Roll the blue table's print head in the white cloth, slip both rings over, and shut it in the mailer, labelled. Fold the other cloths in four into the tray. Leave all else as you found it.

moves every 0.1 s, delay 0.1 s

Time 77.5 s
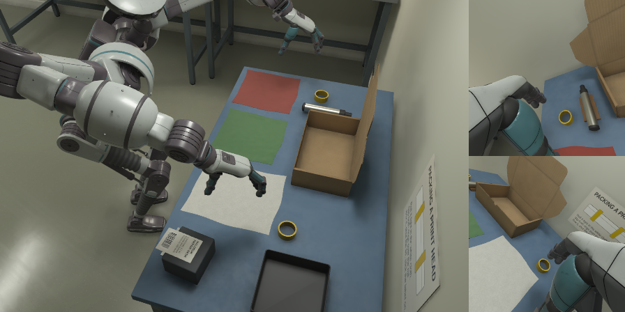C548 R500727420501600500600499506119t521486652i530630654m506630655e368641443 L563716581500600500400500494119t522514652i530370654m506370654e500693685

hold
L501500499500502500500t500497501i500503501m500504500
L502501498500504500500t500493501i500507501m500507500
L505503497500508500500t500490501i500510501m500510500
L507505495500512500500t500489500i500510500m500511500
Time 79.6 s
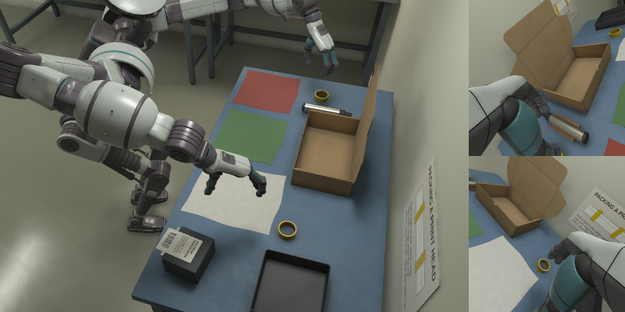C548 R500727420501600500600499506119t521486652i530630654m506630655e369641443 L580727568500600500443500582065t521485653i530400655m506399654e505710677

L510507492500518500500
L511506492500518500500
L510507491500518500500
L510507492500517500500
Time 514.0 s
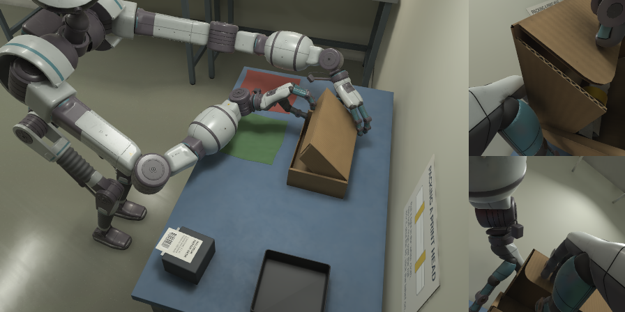C548 R568739520587540471538408487036t518519653i530574653m506576653e433749453 L609758523520595476457530585105t521505654i529379655m506379654e488717605

R500505500501500503500
R498508500502500505500
R497511500502500507500
R497513500502500507500
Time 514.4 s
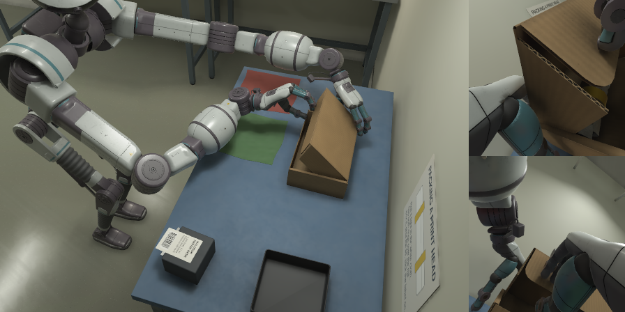C548 R567741521585544472542410486036t518519653i530575655m506576653e432750453 L609758523520595476457530585105t521505654i529379655m506379654e488717605

R497514501502500507500 Li502504501
R497514501
R498512501501501504500e499502500
R498510500
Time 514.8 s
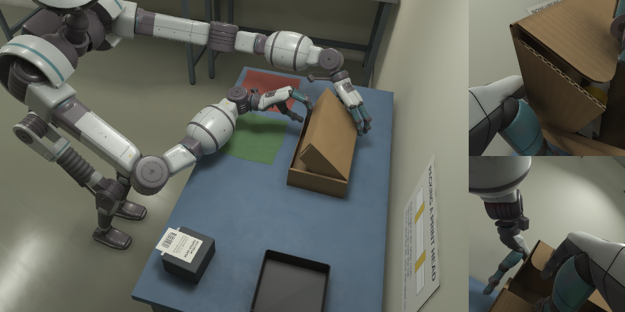C548 R565746521582551473548414484036t518519653i530574654m506576653e431752453 L609758523520595476457530585105t521505654i530380655m506379654e488717605

R499505500500500502500
Li500502500
R500500500t500499500
hold
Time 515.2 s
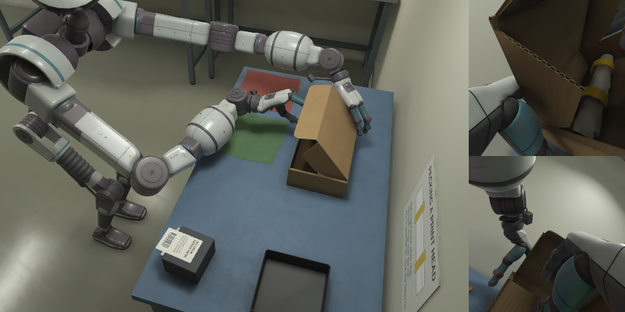C548 R565748521580553473550415483036t518519653i530574654m506576653e431752453 L609758523520595476457530585104t521505654i530380655m506379654e489717605

hold
Rt499499500 Li500501500
R498499501t503510500i500514500m500512501
R494497502501500501500t504507500i500517500m500515501
R488493504502500503500t503504500i500515500m500514501
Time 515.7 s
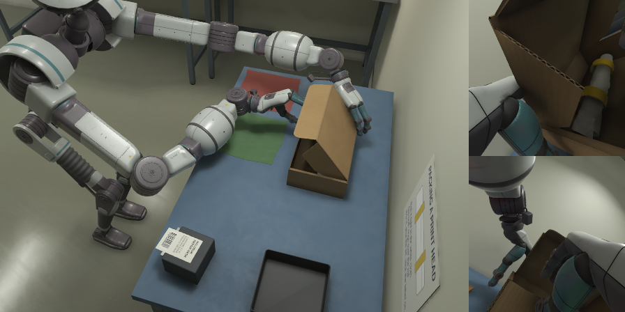C548 R564748521580553473550415483039t519522653i530581655m506582654e431752453 L609759523520595476457530585105t521505654i530380655m506379654e489717605

R481488505502500505500e498496494 Li500501500
R477483506502500507500e500493493
R476479505502500509500e502491494
R480476504503501511500e506489497
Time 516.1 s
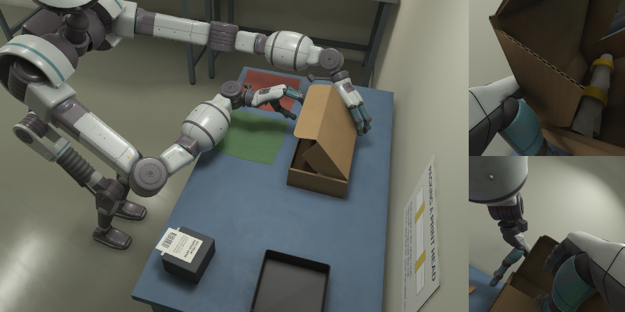C548 R556743524576559475556420481048t521524653i530592655m506592654e430750450 L609759523520595476457530585105t521505654i530380654m506379654e488717605

R486471503504501513500e510484500 Li501501501
R491469502505501515500e514480503
R494467501505500516500e515477505
R496468499505500516500e516475507 Li500501500
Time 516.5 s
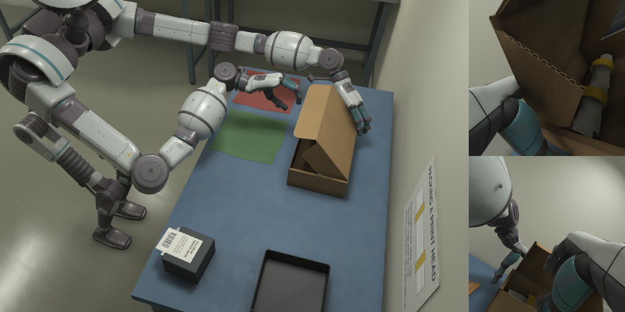C548 R550733525564574478570432476048t521524653i530592655m506592654e435743451 L609759523520595476457530585105t521505654i530379655m506379654e488717605

R500467498506500516500e518473509
R506469497506501516500e519472512
R513470495505501516500
R519471493505500515500
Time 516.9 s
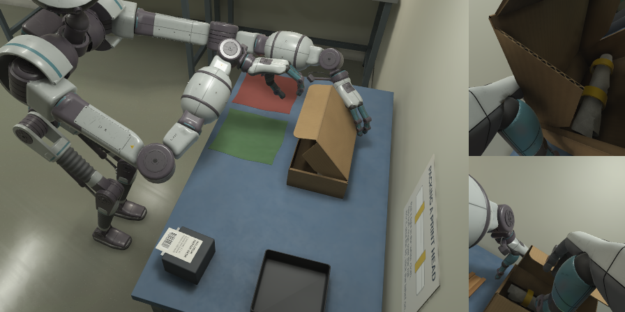C548 R550721524546587485583451472048t521524653i530592655m506592654e442732455 L609759523520595476457530585105t521505654i530379655m506379654e488717605

R522474492505500515500
R525479491505500514500
R528487490504501513500
R532496489504500512500
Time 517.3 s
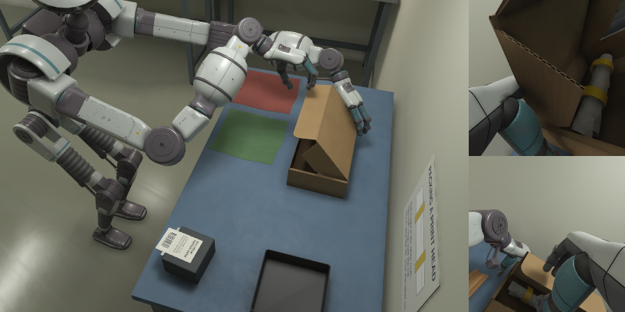C548 R558712522527596491591472469048t521524653i530592655m506592654e449721463 L609759523520595476457530585105t521505654i530379655m506379654e488717605

R534501488503500511500e512475518
R533506488503500509500e510479517
R529508489503501507500e508482516
R522510493502500505500 Li501502501
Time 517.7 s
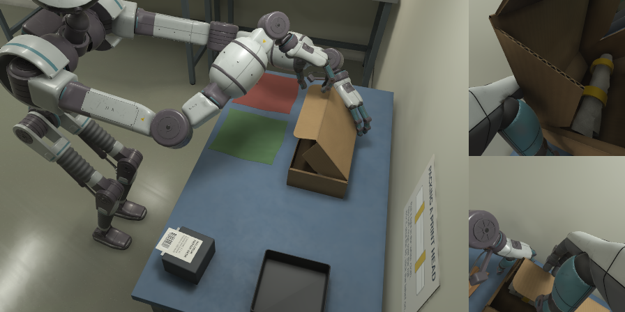C548 R570713518511599496594488468048t521524653i530592655m506592654e454711471 L609759523520595476457530585105t521505654i530379655m506379654e488717605

R515510494501500503500
R509510497500500501500
R505508497
R503505499 Li500502500
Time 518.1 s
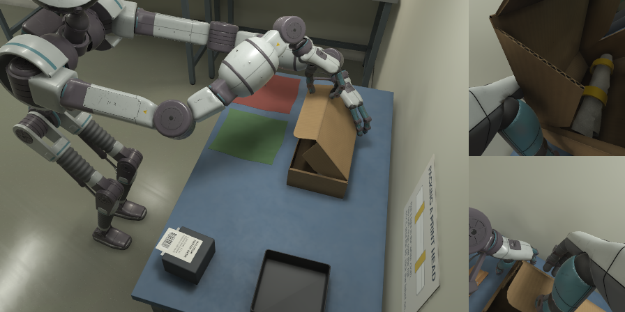C548 R576716516506600498595493468048t521524653i530592655m506592654e455710474 L609759523520595476457530585105t521505654i530379655m506379654e488717605

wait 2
R500500500500500500500
Rt501501500
hold
R499502500500500499500
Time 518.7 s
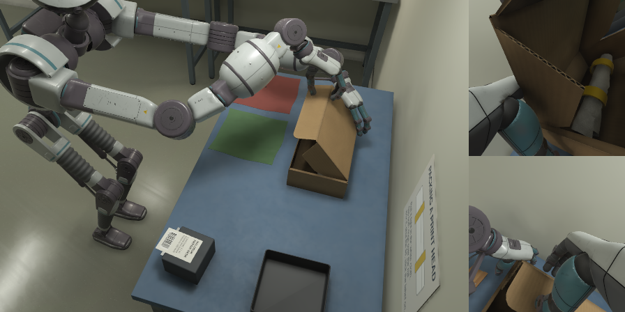C548 R576717516507600498595493468048t521524653i530592655m506592654e455710474 L609759523520595476457530585105t521505654i530379655m506379654e488717605

R499504500499500497500
R497508501498500495500
R497510501498500493500
R496513502497500492500t499500500 Li501501500
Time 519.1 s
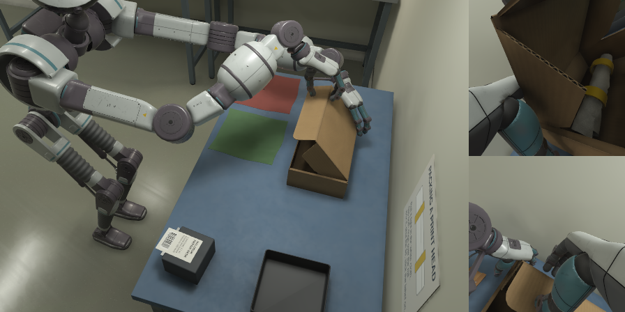C548 R575719516513599496594487468048t522524653i530592655m506592654e453714471 L609759523520595476457530585105t521505654i530379655m506379654e488717605

R496513501497500491500
R496513502497500491500
R497512501497500491500
R498511501497500491500 Li500501500
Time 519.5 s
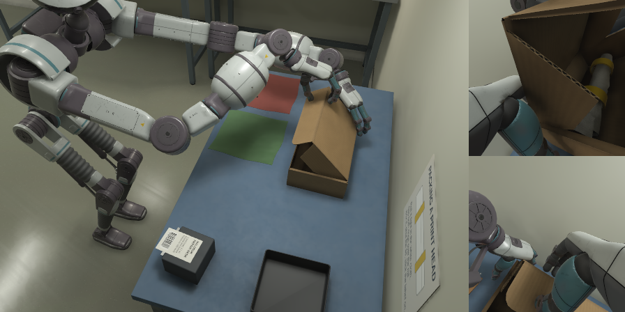C548 R574724516525597491591474469049t521523653i530592655m506592654e450722467 L609759523520595476457530585105t521505654i530379654m506379654e488717605

R499511500497500491500
R499513501497500491500
R500514500497500492500e493513491
R501514500498499494500t500501500
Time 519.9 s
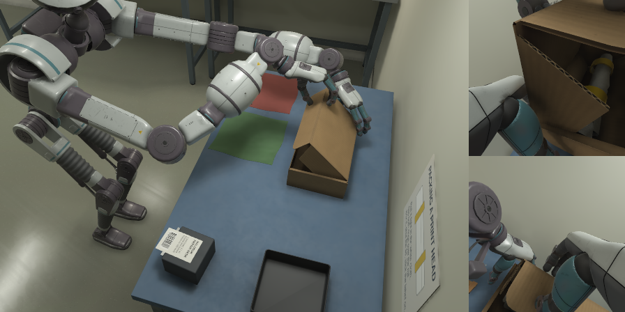C548 R574727516536593488588462470049t521523653i530592655m506592654e447728463 L609759523520595476457530585105t521505654i530379654m506379654e488717605

R502515499499499496500
R502516499499500496500
R502516499498500496500t501502500 Li501501501
R500517500498500495500
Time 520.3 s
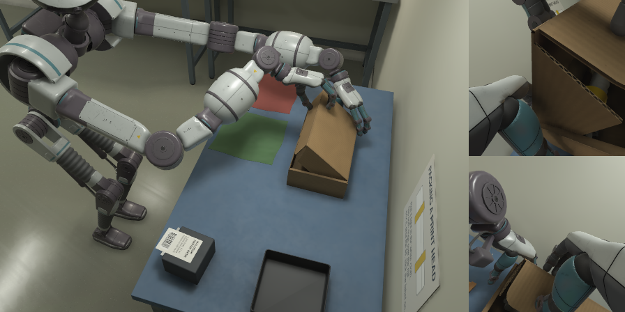C548 R575732516541590486586457471049t521523653i530592655m506592654e445732462 L609759523520595476457530585105t521505654i530379654m506379654e488717605

R500516500498500495500
R499513500499500495500 L500501500
R500509500499500496500t502503500
hold
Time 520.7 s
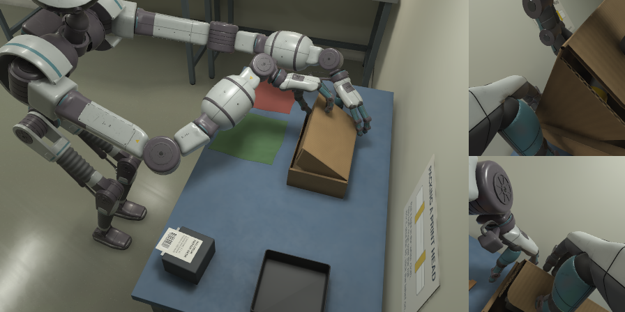C548 R574736516546587485583451472049t521523653i530592655m506592654e443737460 L609759523520595476457530585105t521505654i530378655m506379654e488717606

hold
hold
R501504500499500499500 Li500502500
R501506500499500498500t502504500
R499509500499500496500
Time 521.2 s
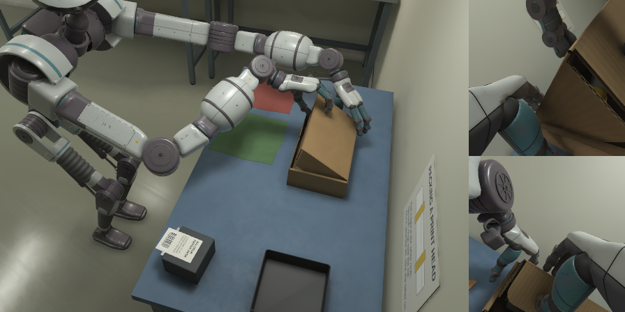C548 R574737517547587484582450473049t521523653i530592655m506592654e442738460 L609759523520595476457530585105t521505654i530379655m506379654e488717606

R498510500499500494500e494508495 Li501502500
R497513501498501494500
R498513501498500494500
R498514502498500495500 Li501502501
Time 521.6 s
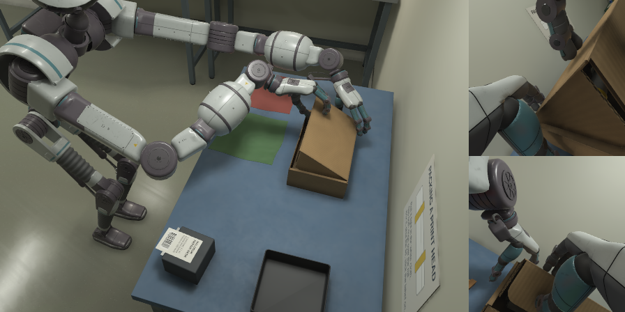C548 R572740517553583482579444473047t521524653i530592655m506592654e439742458 L609759523520595476457530585105t521505654i530379654m506379654e488717605

R499513500499500496500
R500511500500500499500
R501509500500500502500
R502507499501500504500t501502500
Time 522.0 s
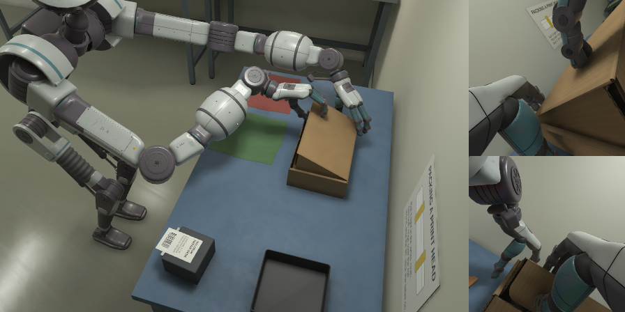C548 R572744517556581482577441474048t522524653i530592655m506593654e438744458 L609759523520595476457530585105t521505654i530379655m506379654e488717606

R503508499502500506500t501502500
R503507499503500507500
R503506499502501507500m500499500
R502506499502501505500
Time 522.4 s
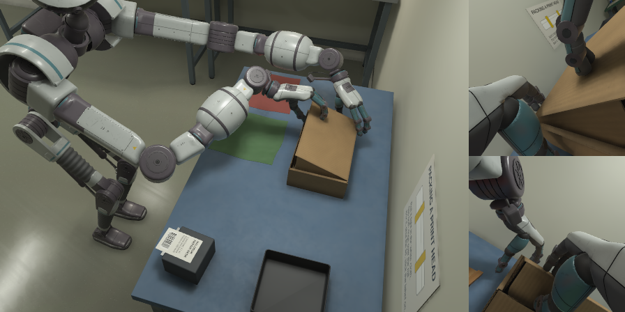C548 R571746517550585484581448473052t522521654i530592655m506594654e439743459 L609759523520595476457530585105t521505654i530379655m506379654e488717605

R503505499501500504500t501506499m500498500
Rt501507499
Rt500507499m500497500 Li501503500
Rt500507499i500498500m500499500
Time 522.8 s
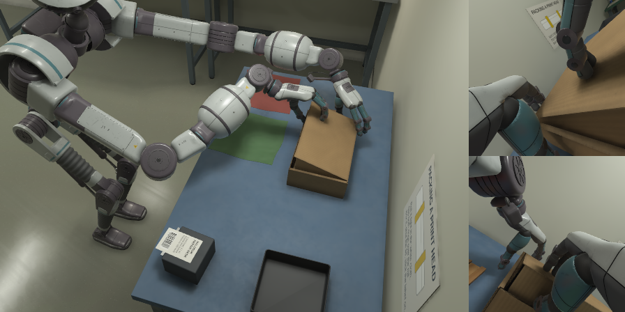C548 R571747517546587484583451473052t522520654i530592655m506594654e440743460 L609759523520595476457530585105t521505654i530379654m506379654e488717605

Rt500509499i500496500m500498500
hold
R502504499501500502500
R502503499501500503500 Li501502501
R502503498502501505500t500508499e504493501
R502502498503501508500
